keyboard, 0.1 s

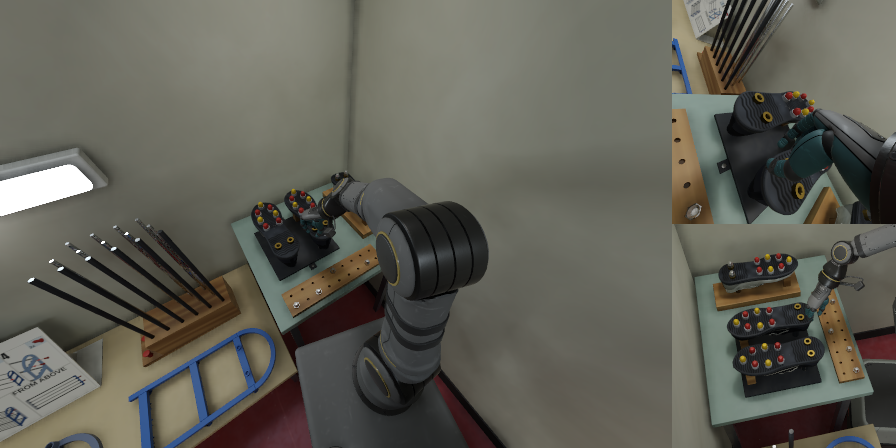R -71 533 439, -1 100 1, -89 -1 47, 10, tips 13 23 104, 13 56 105, 5 36 62. Base. Camera 1490, 0 75 66, 100 0 0

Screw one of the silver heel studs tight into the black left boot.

> d12 f16 s10 x1 thumb 0 -6 2 index 0 7 2 middle 0 1 0
